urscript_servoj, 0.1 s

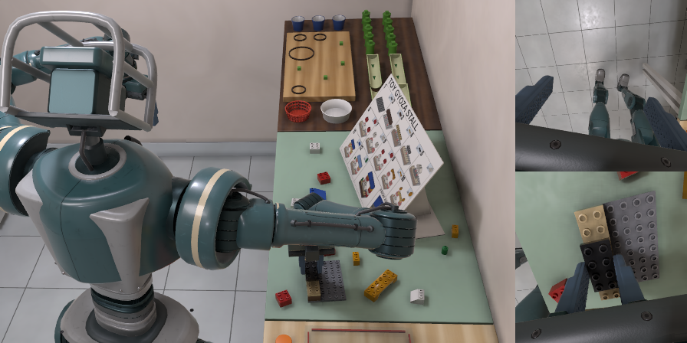R joints 64 66 -103 115 -118 63 34, 335 -294 56, 0 -1 -100, 41 -91 1, 31. L joints 101 51 -89 109 100 -97 59, 428 213 353, 0 0 -100, 0 -100 0, 110. Torso joints 505. Base. Camera -623 -616 1257, 69 32 -65, 38 -92 -6
servoj([1.1138, 1.1450, -1.7991, 2.0038, -2.0647, 1.0938, 0.5888]) # right
rq_move(184) # right
servoj([1.7638, 0.8886, -1.5471, 1.8998, 1.7444, -1.6942, 1.0232]) # left
rq_move(0) # left
set_torso([0.505])
set_base([0.000, 0.000, 0.0000])

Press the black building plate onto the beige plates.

servoj([1.1013, 1.1422, -1.8021, 1.9875, -2.0712, 1.0709, 0.5769]) # right
rq_move(255) # right
